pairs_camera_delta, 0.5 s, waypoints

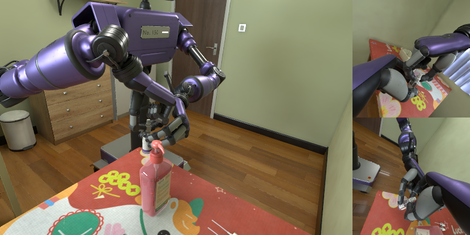R -103 49 776, -13 92 37, 83 -10 54, 5, tips 29 59 195, 31 101 198, 11 79 110, -18 74 98, -39 73 89. L -106 75 793, -75 55 -36, -61 -36 70, 29, tips 26 -54 217, 41 -108 218, 12 -111 219, -18 -75 98, -39 -73 89. Camera 553, 6 -90 -42

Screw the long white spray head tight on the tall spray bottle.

R: position x=+0 y=-1 z=+0 grip=+2 thumb thumb_x=-14 thumb_y=+0 thumb_z=+0 index index_x=+13 index_y=+1 index_z=+0 middle middle_x=+0 middle_y=-1 middle_z=+7 ring ring_x=+0 ring_y=-2 ring_z=+6 little little_x=+1 little_y=-1 little_z=+5 | L: position x=+1 y=+0 z=+0 rotation rx=+0.0 ry=+0.0 rz=+0.1 grip=-15 thumb thumb_x=+1 thumb_y=-27 thumb_z=-8 index index_x=-2 index_y=+13 index_z=-3 middle middle_x=-1 middle_y=+14 middle_z=-5 ring ring_x=+0 ring_y=+0 ring_z=-1 little little_x=+1 little_y=+1 little_z=+0
